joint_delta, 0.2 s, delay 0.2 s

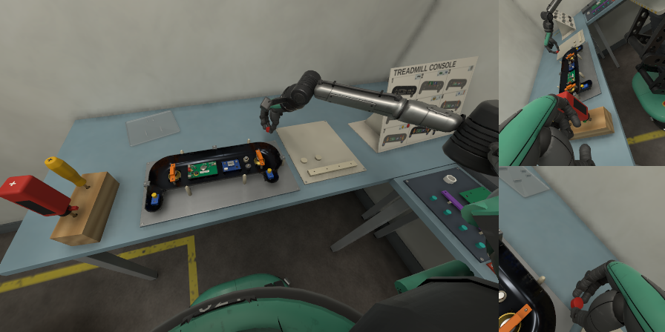R joints 78 57 -83 96 60 -51 33, 582 -226 98, 0 -1 -100, 97 25 0, 12, tips 15 34 124, 24 61 125, 6 61 125, -10 41 59, -21 41 54. L joints 43 108 -45 98 141 -78 -87, 342 460 223, -1 0 -100, -26 97 0, 16, tips 17 -25 107, 17 -68 108, 6 -43 74, -10 -41 66, -21 -39 59. Torso joints 274. Base. Head -15 47. Camera 117 -20 515, 59 -18 -79, -25 -97 2

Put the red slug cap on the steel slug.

R469453495606377432666488t500506499i499497499m500498499r500500500l500500500 L500500500500500500501499t500500500i500500500m500500500r500500500l500500500
